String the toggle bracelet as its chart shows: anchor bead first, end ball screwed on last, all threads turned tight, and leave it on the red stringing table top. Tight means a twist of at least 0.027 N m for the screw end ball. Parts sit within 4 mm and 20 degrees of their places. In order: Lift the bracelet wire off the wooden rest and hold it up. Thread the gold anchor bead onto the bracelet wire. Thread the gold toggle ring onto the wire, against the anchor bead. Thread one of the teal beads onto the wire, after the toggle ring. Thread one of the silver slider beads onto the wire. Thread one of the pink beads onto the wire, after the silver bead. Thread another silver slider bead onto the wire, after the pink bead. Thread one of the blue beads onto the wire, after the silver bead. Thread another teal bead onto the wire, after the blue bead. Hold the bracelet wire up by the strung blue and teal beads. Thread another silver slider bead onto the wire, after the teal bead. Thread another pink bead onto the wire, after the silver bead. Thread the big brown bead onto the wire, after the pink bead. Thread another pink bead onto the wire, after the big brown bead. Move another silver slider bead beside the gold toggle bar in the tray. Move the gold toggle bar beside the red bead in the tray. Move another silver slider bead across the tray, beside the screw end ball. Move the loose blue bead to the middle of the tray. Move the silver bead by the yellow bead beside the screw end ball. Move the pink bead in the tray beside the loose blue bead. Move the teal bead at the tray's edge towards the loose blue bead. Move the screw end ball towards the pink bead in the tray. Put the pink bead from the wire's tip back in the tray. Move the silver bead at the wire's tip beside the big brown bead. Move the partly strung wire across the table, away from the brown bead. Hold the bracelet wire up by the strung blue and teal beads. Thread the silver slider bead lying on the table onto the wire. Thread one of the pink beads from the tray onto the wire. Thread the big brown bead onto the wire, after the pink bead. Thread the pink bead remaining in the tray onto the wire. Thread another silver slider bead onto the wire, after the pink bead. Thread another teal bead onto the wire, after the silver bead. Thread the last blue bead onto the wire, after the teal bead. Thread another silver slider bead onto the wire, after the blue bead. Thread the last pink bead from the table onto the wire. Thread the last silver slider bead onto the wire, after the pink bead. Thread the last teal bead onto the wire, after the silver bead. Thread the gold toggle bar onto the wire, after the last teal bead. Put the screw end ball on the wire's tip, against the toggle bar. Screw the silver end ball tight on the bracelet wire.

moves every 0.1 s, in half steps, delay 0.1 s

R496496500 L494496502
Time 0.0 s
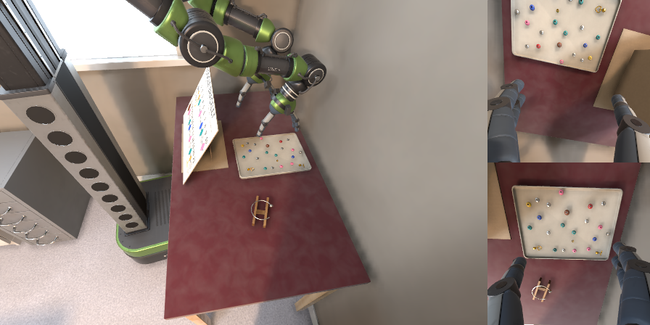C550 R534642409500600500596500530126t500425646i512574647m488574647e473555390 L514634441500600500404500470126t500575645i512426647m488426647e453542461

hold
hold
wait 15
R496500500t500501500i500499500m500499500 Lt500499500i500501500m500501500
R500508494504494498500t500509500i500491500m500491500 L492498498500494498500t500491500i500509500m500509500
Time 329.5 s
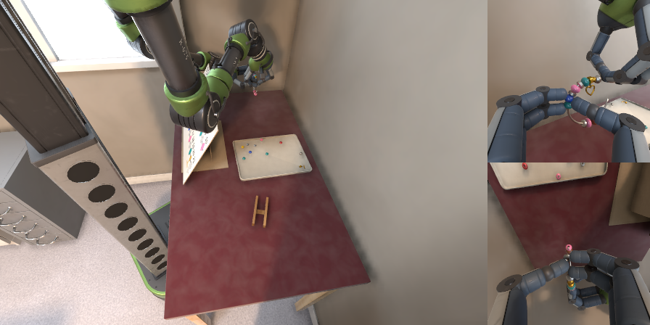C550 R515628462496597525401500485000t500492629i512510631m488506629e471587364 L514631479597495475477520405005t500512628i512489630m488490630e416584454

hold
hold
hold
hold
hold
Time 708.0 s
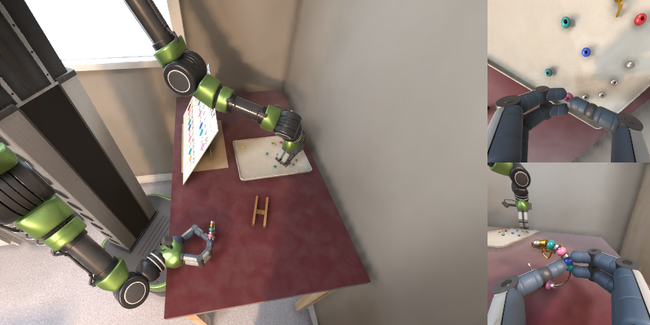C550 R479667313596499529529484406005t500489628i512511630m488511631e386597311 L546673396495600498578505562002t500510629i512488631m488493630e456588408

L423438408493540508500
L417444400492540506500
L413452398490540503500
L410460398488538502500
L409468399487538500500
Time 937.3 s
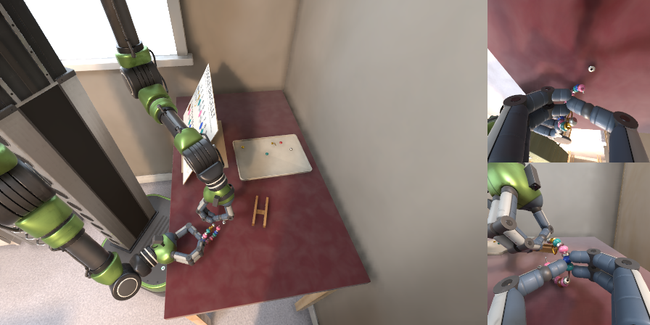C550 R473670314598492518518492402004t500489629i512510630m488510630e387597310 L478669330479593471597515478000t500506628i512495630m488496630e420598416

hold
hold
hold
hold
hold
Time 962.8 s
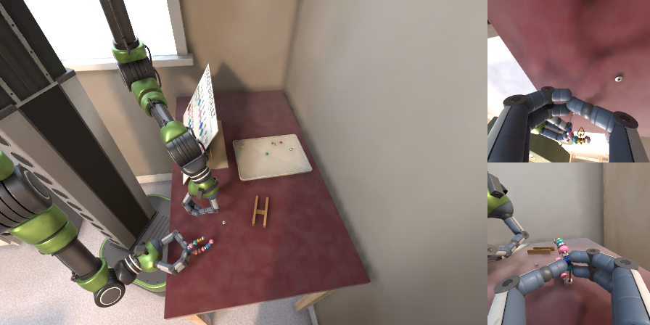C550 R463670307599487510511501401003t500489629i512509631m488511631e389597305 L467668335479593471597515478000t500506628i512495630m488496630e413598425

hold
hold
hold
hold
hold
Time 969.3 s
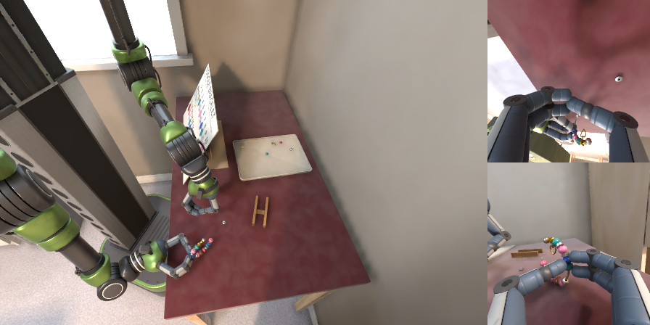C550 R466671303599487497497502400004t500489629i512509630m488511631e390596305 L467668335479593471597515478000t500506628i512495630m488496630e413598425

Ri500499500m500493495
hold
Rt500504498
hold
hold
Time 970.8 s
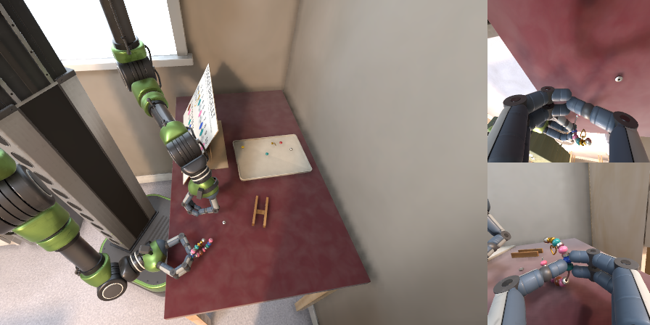C550 R466671303599487497497502400004t500489628i512509631m488511630e390596305 L467668335479593471597515478000t500506628i512495630m488496630e413598425

hold
hold
hold
hold
hold
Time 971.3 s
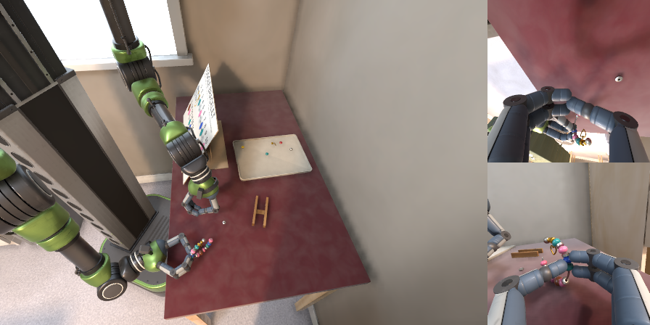C550 R466671303599487497497502400004t500489628i512509631m488511630e390596305 L467668335479593471597515478000t500506628i512495630m488496630e413598425

hold
hold
hold
hold
hold
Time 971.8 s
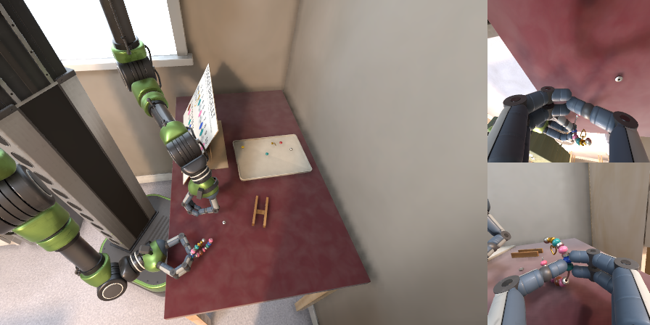C550 R466671303599487497497502400004t500489628i512509631m488511630e390596305 L467668335479593471597515478000t500506628i512495630m488496630e413598425

hold
hold
hold
Ri500499500m500492494
hold
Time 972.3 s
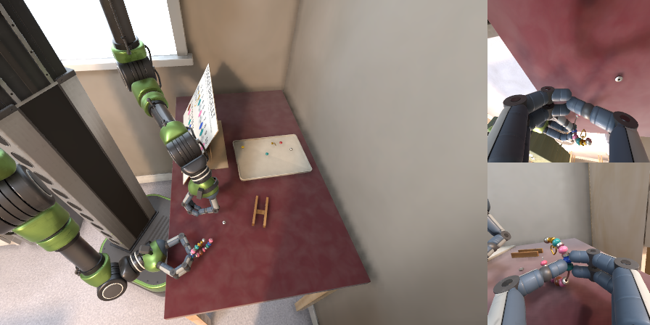C550 R466671303599487497497502400004t500489628i512509631m488511630e390596305 L467668335479593471597515478000t500506628i512495630m488496630e413598425

hold
hold
hold
hold
hold
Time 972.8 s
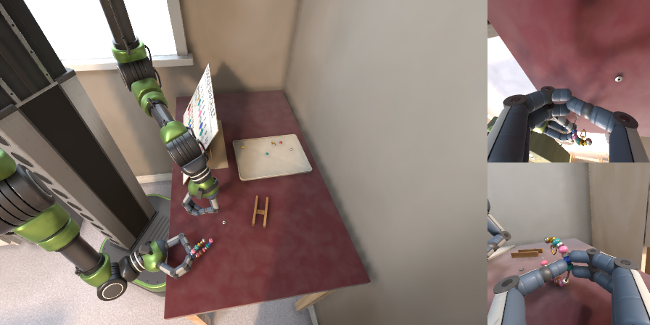C550 R466671303599487497497502400004t500489628i512509631m488511630e390596305 L467668335479593471597515478000t500506628i512495630m488496630e413598425

hold
hold
hold
hold
hold
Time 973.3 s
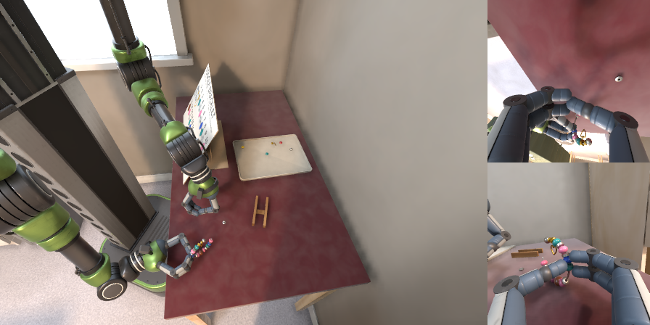C550 R466671303599487497497502400004t500489628i512509631m488511630e390596305 L467668335479593471597515478000t500506628i512495630m488496630e413598425

hold
hold
hold
hold
hold
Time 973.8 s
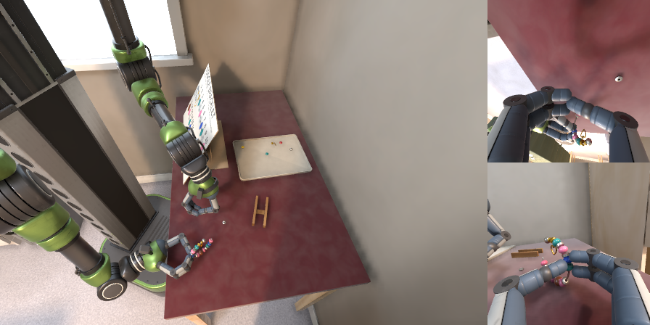C550 R466671303599487497497502400004t500489628i512509631m488511630e390596305 L467668335479593471597515478000t500506628i512495630m488496630e413598425

hold
hold
hold
hold
hold
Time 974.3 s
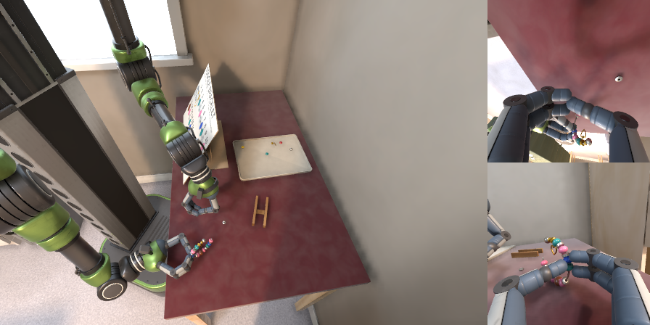C550 R466671303599487497497502400004t500489628i512509631m488511630e390596305 L467668335479593471597515478000t500506628i512495630m488496630e413598425

hold
hold
hold
hold
hold
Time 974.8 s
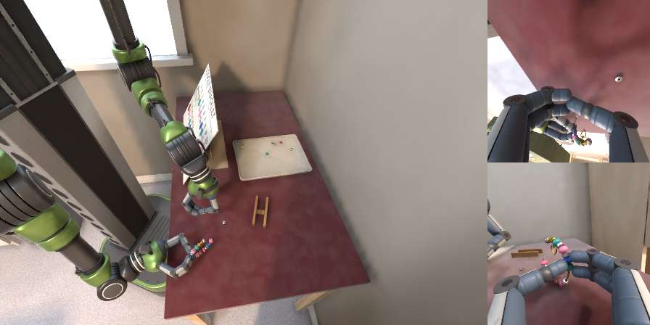C550 R466671303599487497497502400003t500489628i512509631m488511630e390596305 L467668335479593471597515478000t500506628i512495630m488496630e413598425

hold
hold
hold
hold
hold
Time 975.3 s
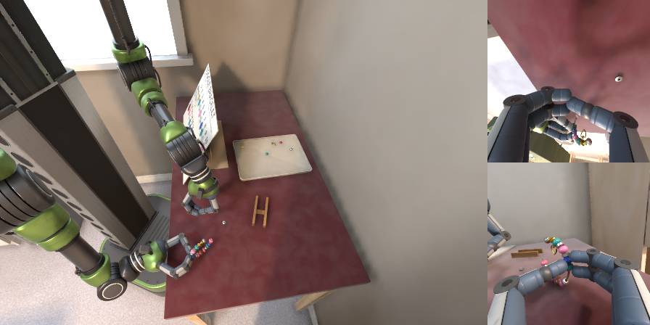C550 R466671303599487497497502400003t500489628i512509631m488511630e390596305 L467668335479593471597515478000t500506628i512495630m488496630e413598425

hold
hold
hold
hold
hold
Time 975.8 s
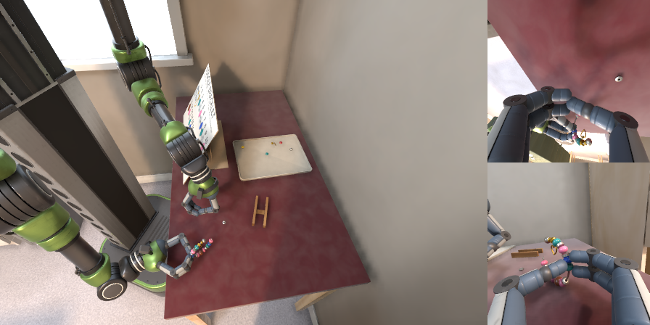C550 R466671303599487497497502400003t500489628i512509631m488511630e390596305 L467668335479593471597515478000t500506628i512495630m488496630e413598425

hold
hold
hold
hold
hold
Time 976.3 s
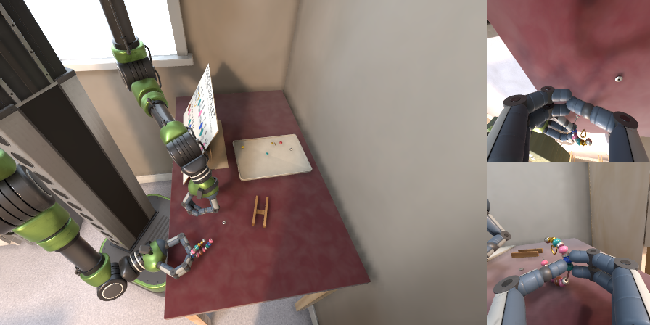C550 R466671303599487497497502400003t500489628i512509631m488511630e390596305 L467668335479593471597515478000t500506628i512495630m488496630e413598425

hold
hold
hold
hold
hold
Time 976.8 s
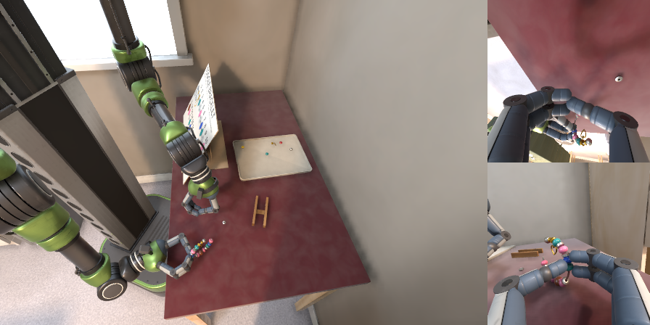C550 R466671303599487497497502400003t500489628i512509631m488511630e390596305 L467668335479593471597515478000t500506628i512495630m488496630e413598425

hold
hold
hold
hold
hold
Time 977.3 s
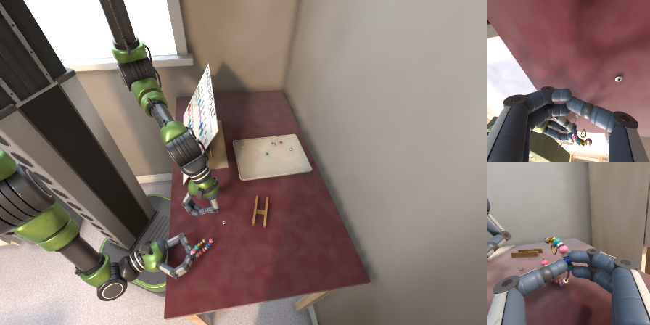C550 R466671303599487497497502400003t500489628i512509631m488511630e390596305 L467668335479593471597515478000t500506628i512495630m488496630e413598425

hold
hold
hold
hold
hold
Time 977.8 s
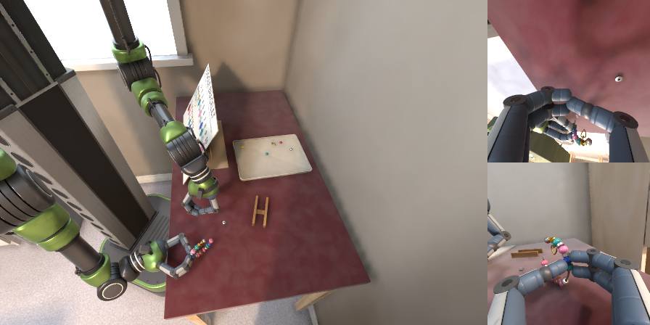C550 R466671303599487497497502400003t500489628i512509631m488511630e390596305 L467668335479593471597515478000t500506628i512495630m488496630e413598425

hold
hold
hold
hold
hold
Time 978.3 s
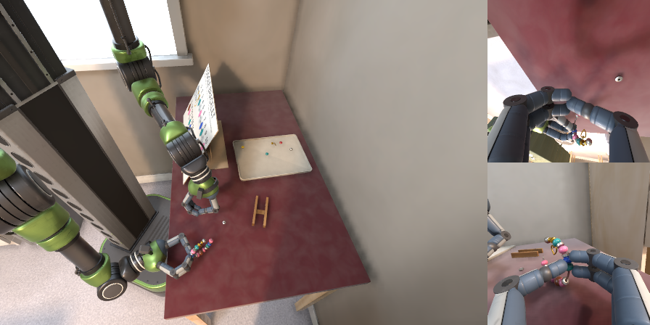C550 R466671303599487497497502400003t500489628i512509631m488511630e390596305 L467668335479593471597515478000t500506628i512495630m488496630e413598425

hold
hold
hold
hold
hold
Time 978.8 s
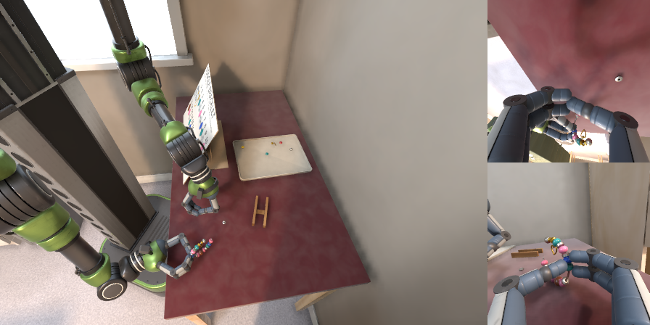C550 R466671303599487497497502400003t500489628i512509631m488511630e390596305 L467668335479593471597515478000t500506628i512495630m488496630e413598425

hold
hold
hold
hold
hold
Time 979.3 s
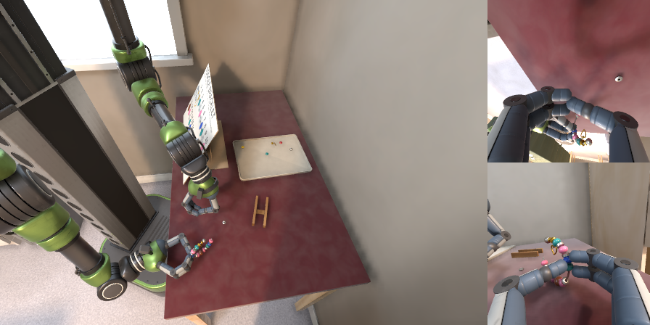C550 R466671303599487497497502400003t500489628i512509631m488511630e390596305 L467668335479593471597515478000t500506628i512495630m488496630e413598425

hold
hold
hold
hold
hold
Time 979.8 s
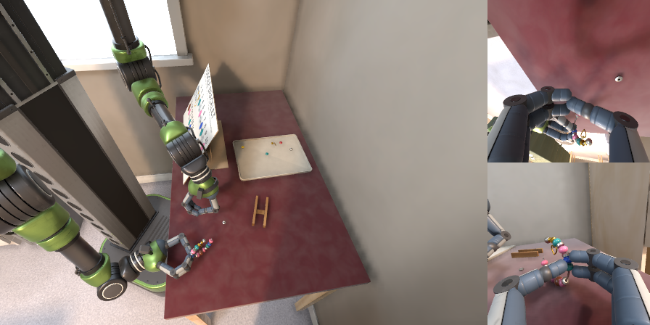C550 R466671303599487497497502400003t500489628i512509631m488511630e390596305 L467668335479593471597515478000t500506628i512495630m488496630e413598425

R500500500499502498500
R502498499
R506498498500504500500
R507498497
R506498498500504500500
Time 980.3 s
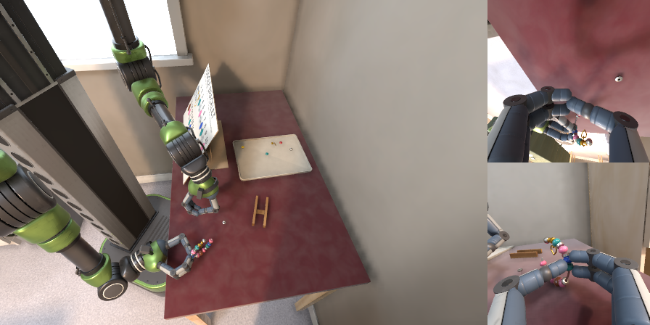C550 R466671303599486496496502400003t500489628i512509631m488511630e391596304 L467668335479593471597515478000t500506628i512495630m488496630e413598425

R507498497500504500500
R507498497500504500500
R509500498500504500500
R507500497500504500500
R506498498
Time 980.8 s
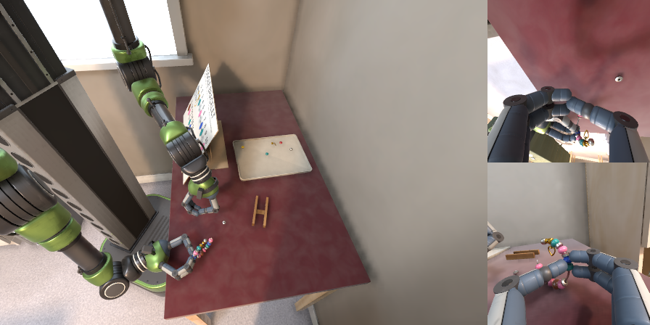C550 R468671302599487493493502400003t500489628i512509631m488511630e392596305 L467668335479593471597515478000t500506628i512495630m488496630e413598425

R504498499
R501498502500502500500
hold
hold
hold
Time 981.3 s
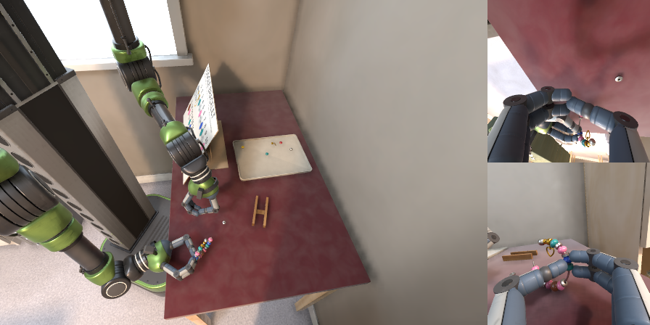C550 R469671301599487492492502400003t500489628i512509631m488511630e392596305 L467668335479593471597515478000t500506628i512495630m488496630e413598425

Rt500503499
hold
hold
hold
hold
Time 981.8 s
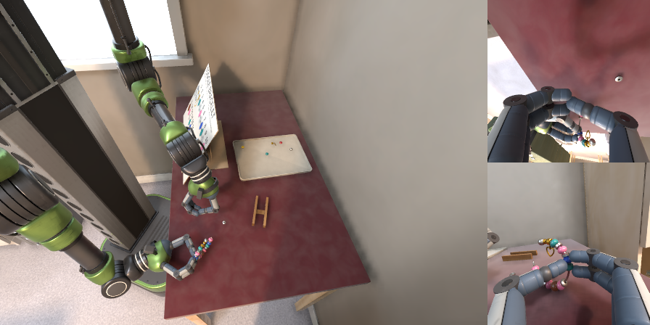C550 R469671301599487491492502400004t500489628i512509631m488511630e392596305 L467668335479593471597515478000t500506628i512495630m488496630e413598425

hold
hold
hold
hold
hold
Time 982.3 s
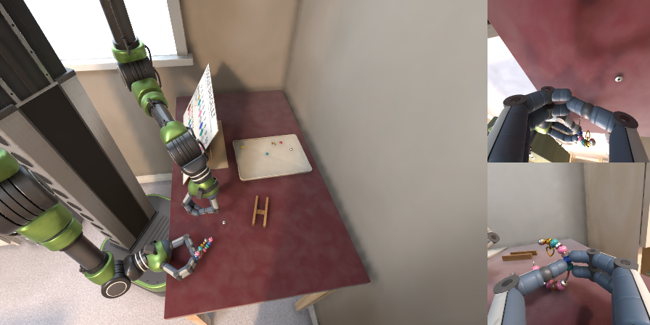C550 R469671302599487491492502400004t500489628i512509631m488511630e392596305 L467668335479593471597515478000t500506628i512495630m488496630e413598425

hold
hold
hold
hold
hold
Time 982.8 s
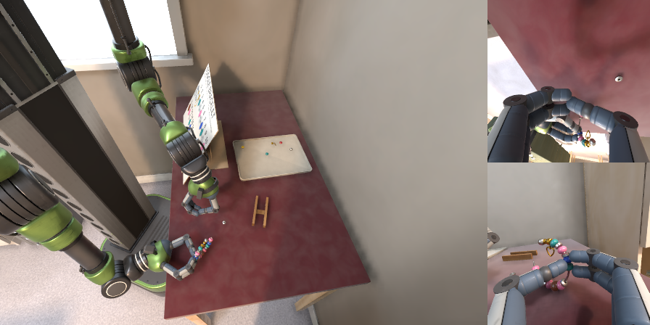C550 R469671302599487491492502400004t500489628i512509631m488511630e392596305 L467668335479593471597515478000t500506628i512495630m488496630e413598425

hold
hold
hold
hold
hold
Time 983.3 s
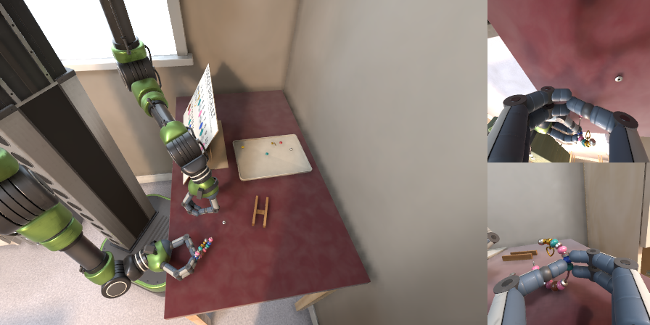C550 R469671302599487491492502400004t500489628i512509631m488511630e392596305 L467668335479593471597515478000t500506628i512495630m488496630e413598425

hold
hold
hold
hold
hold
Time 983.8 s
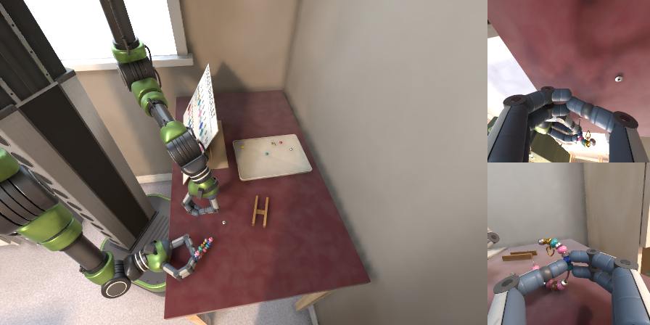C550 R469671302599487491492502400004t500489628i512509631m488511630e392596305 L467668335479593471597515478000t500506628i512495630m488496630e413598425

hold
hold
hold
hold
hold
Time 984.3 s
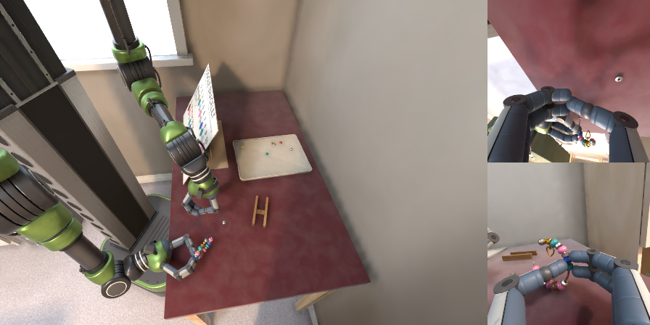C550 R469671302599487491492502400004t500489628i512509631m488511630e392596305 L467668335479593471597515478000t500506628i512495630m488496630e413598425

hold
hold
hold
hold
hold
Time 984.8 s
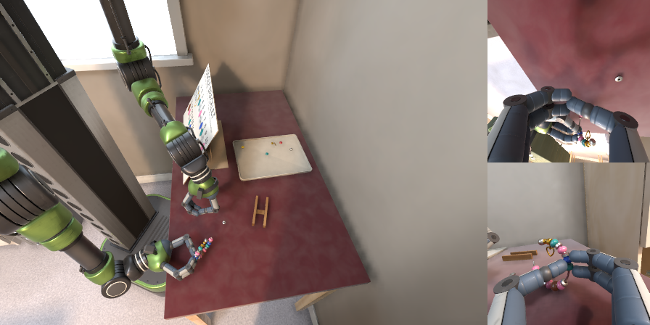C550 R469671302599487491492502400004t500489628i512509631m488511630e392596305 L467668335479593471597515478000t500506628i512495630m488496630e413598425

hold
hold
hold
hold
hold
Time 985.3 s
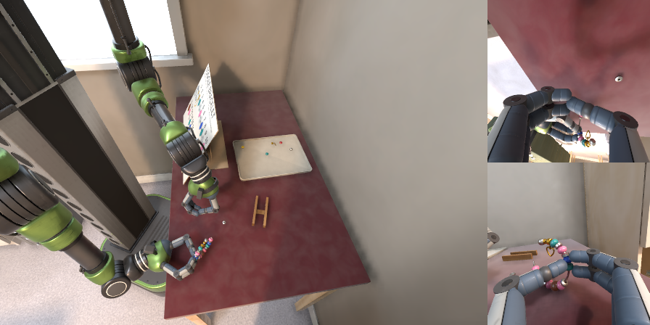C550 R469671302599487491492502400004t500489628i512509631m488511630e392596305 L467668335479593471597515478000t500506628i512495630m488496630e413598425

hold
hold
hold
hold
hold
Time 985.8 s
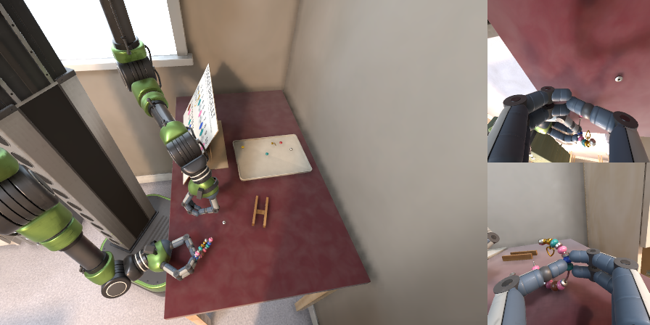C550 R469671302599487491492502400004t500489628i512509631m488511630e392596305 L467668335479593471597515478000t500506628i512495630m488496630e413598425

hold
hold
hold
hold
hold
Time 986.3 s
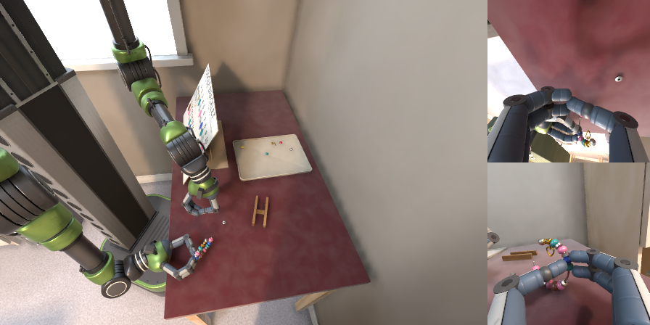C550 R469671302599487491492502400004t500489628i512509631m488511630e392596305 L467668335479593471597515478000t500506628i512495630m488496630e413598425

hold
hold
hold
hold
hold
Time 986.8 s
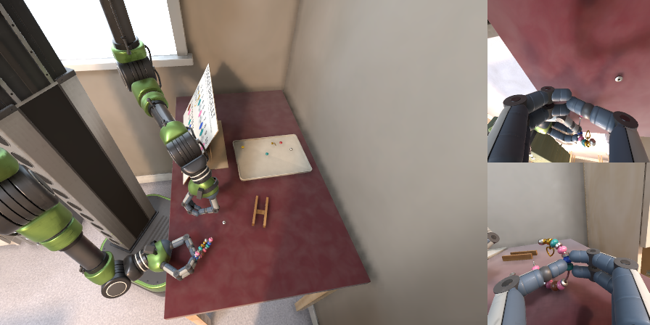C550 R469671302599487491492502400004t500489628i512509631m488511630e392596305 L467668335479593471597515478000t500506628i512495630m488496630e413598425

hold
hold
hold
hold
hold
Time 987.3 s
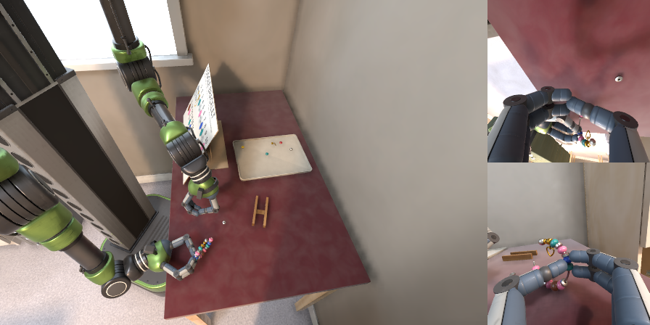C550 R469671302599487491492502400004t500489628i512509631m488511630e392596305 L467668335479593471597515478000t500506628i512495630m488496630e413598425

hold
hold
hold
hold
hold
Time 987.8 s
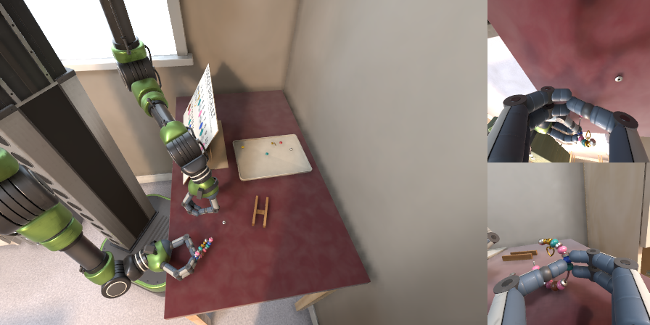C550 R469671302599487491492502400004t500489628i512509631m488511630e392596305 L467668335479593471597515478000t500506628i512495630m488496630e413598425

hold
hold
hold
hold
hold
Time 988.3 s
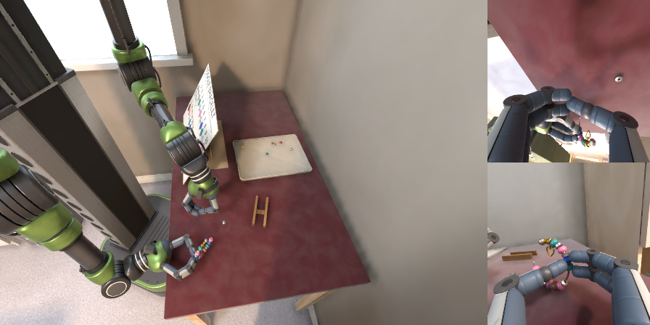C550 R469671302599487491492502400004t500489628i512509631m488511630e392596305 L467668335479593471597515478000t500506628i512495630m488496630e413598425

hold
hold
hold
hold
hold
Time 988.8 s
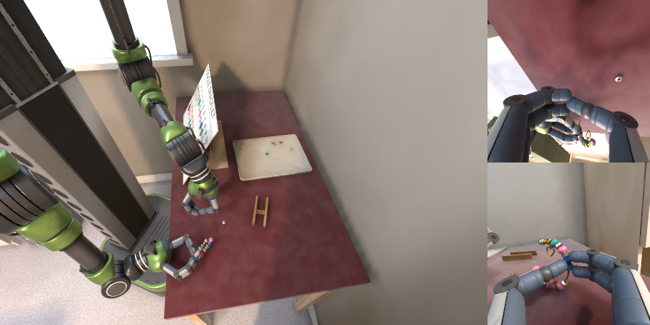C550 R469671302599487491492502400004t500489628i512509631m488511630e392596305 L467668335479593471597515478000t500506628i512495630m488496630e413598425

hold
hold
hold
hold
hold
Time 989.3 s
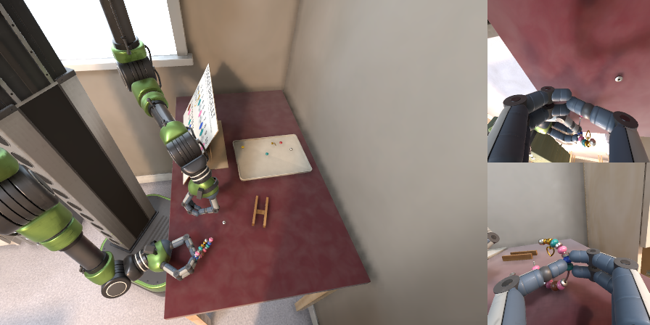C550 R469671302599487491492502400004t500489628i512509631m488511630e392596305 L467668335479593471597515478000t500506628i512495630m488496630e413598425

hold
hold
hold
hold
hold
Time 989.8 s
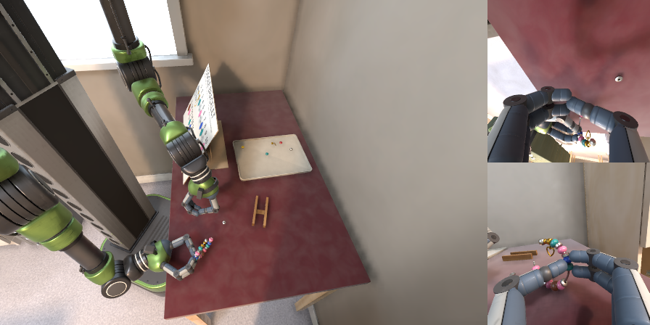C550 R469671302599487491492502400004t500489628i512509631m488511630e392596305 L467668335479593471597515478000t500506628i512495630m488496630e413598425

hold
hold
hold
hold
hold
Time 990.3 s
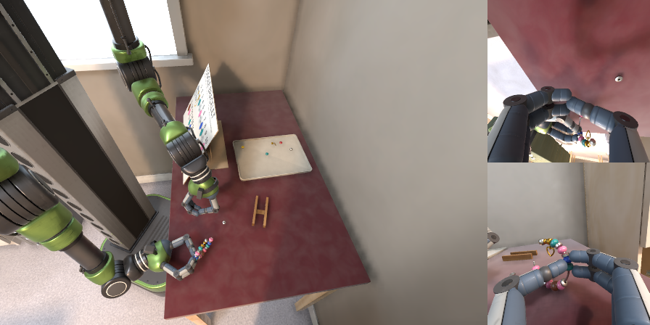C550 R469671302599487491492502400004t500489628i512509631m488511630e392596305 L467668335479593471597515478000t500506628i512495630m488496630e413598425

hold
hold
hold
hold
hold
